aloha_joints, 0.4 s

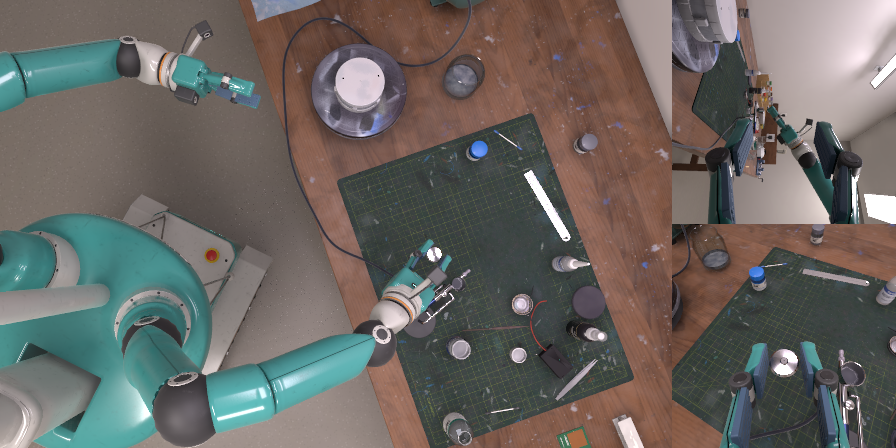R joints 53 3 102 52 27 96, 443 -600 164, 76 -22 -61, -28 -96 0, 31. L joints -18 46 90 95 57 134, 559 -169 200, 14 -99 1, 0 1 100, 59. Torso joints 364. Camera 352 -440 1149, 7 3 -100, 43 -90 0
[-0.320, 0.810, 1.563, 1.660, 1.002, 2.344, 0.61, 0.919, 0.052, 1.781, 0.915, 0.464, 1.675, 0.32, 0.364]

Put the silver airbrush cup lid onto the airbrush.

[-0.320, 0.810, 1.563, 1.661, 1.002, 2.343, 0.61, 1.068, 0.052, 1.744, 0.908, 0.522, 1.685, 0.00, 0.364]
